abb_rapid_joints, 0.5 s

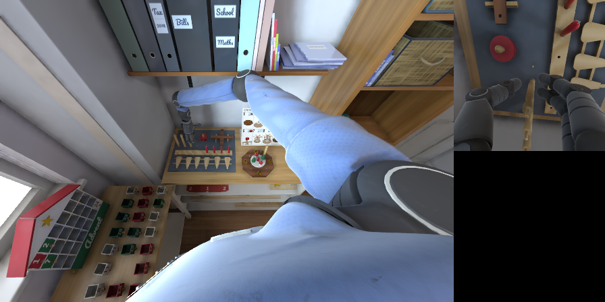R joints 78 13 -110 58 -64 -4 -18, 939 -95 112, 9 -5 -100, -90 42 -10, 30, tips 0 -27 177, 15 26 178, -15 26 178. Torso joints 933. Base. Head -23 53. Camera 128 -33 980, 55 -23 -80, -39 -92 0
MoveAbsJ [78.2,13.5,-109.5,57.7,-63.6,-4.0,-18.3], vmax, fine, tool0;
g_MoveTo 30.4;
Set_thumb [0.0,-27.1,176.5];
Set_index [15.2,25.9,178.1];
Set_middle [-15.2,25.7,178.0];
Set_torso [932.9];
Set_base [0.0,0.0,0.0];
Set_head [-23.1,53.1];

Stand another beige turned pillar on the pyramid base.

MoveAbsJ [78.1,12.9,-109.9,56.9,-63.3,-3.6,-19.8], vmax, fine, tool0;
g_MoveTo 30.5;
Set_thumb [0.0,-27.2,176.5];
Set_index [15.2,25.3,178.0];
Set_middle [-15.2,25.8,177.9];
Set_head [-23.0,53.0];
